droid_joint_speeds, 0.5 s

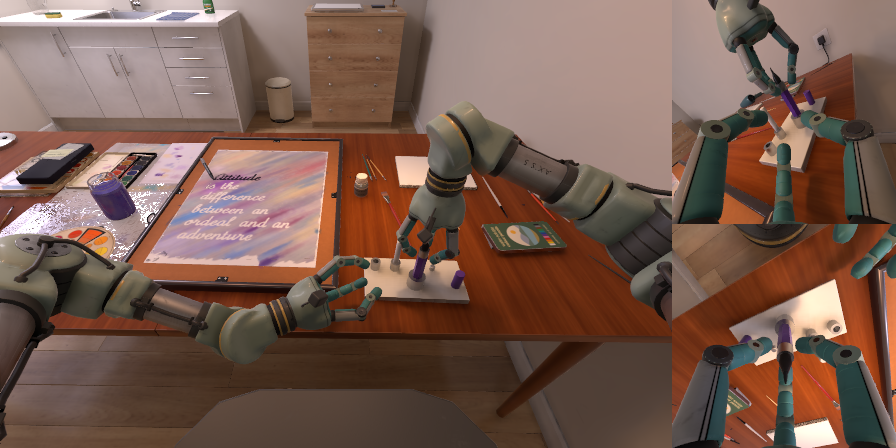R joints 81 34 -72 98 -144 131 161, 513 -175 875, 0 0 -100, 84 54 0, 32, tips 0 -24 146, 21 12 146, -20 14 147. L joints 76 32 -124 117 -56 -50 -121, 459 -56 849, 45 -89 0, -89 -45 0, 44, tips 0 30 147, 26 -15 147, -26 -15 146. Torso joints 268. Base. Head 0 42. Camera 110 0 1310, 74 0 -67, 0 -100 0

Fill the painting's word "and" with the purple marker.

[0.08, 0.00, -0.01, -0.01, 0.03, 0.06, -0.03, 0.76, 0.000, 0.000, 0.000, -0.003, -0.002, 0.002, 0.000, 0.000, 0.000, 0.00, -0.01, 0.00, 0.00, 0.00, 0.00, 0.00, 0.69, 0.000, 0.000, 0.000, 0.000, 0.000, 0.000, 0.000, 0.000, 0.000, 0.000, 0.000, 0.000, 0.000, 0.00, 0.00]
